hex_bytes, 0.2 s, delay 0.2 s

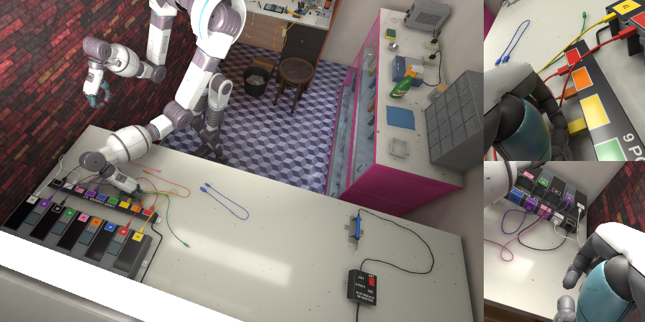R -630 903 832, 0 100 0, -46 0 -89, 2, tips 24 42 133, 27 75 135, 9 54 93. L -466 1093 422, -2 99 -11, -98 0 19, 0, tips 23 -50 132, 28 -63 135, 8 -54 89. Base. Camera 1102, 4 86 50, 100 -5 0

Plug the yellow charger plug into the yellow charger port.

800800800800800800FC3800800800800800800800800800822806804800800800FFF8008008008008008008007FF7D0800800800
